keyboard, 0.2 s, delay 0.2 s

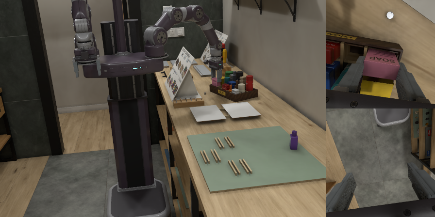R -384 389 1621, 0 100 0, 99 0 12, 94. L 306 618 2188, 0 100 0, -44 0 90, 55. Base. Camera 705, -2 34 94, 100 7 0

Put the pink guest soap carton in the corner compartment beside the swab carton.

L> d1 f6 x6
